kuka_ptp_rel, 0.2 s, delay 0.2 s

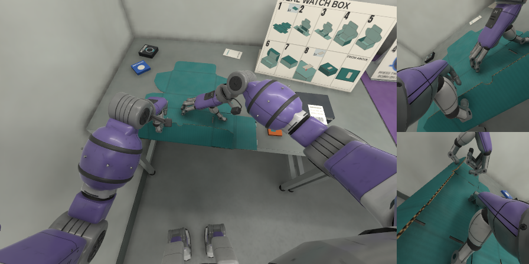R joints 49 27 -46 81 68 -62 -45, 473 -66 847, 0 1 -100, 30 96 1, 96, tips 15 -37 105, 22 129 107, 4 132 107, -13 131 104. L joints 23 12 -23 115 7 -82 15, 438 85 900, 0 0 -100, -97 22 0, 23, tips 16 -20 107, 17 -73 107, 6 -44 74, -10 -40 66. Torso joints 511. Base. Head -6 60. Camera 100 -7 1389, 50 -5 -87, -10 -99 0

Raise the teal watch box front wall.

R: PTP_REL {A1 0.15, A2 -0.16, A3 0.03, A4 -0.55, A5 0.21, A6 0.00, A7 -0.37}
L: PTP_REL {A1 1.35, A2 -0.65, A3 -0.72, A4 -3.64, A5 -0.16, A6 2.11, A7 0.11}
L: GRIP(21.6)
L: SET_thumb({thumb_x 0.9, thumb_y -1.2, thumb_z -0.5})
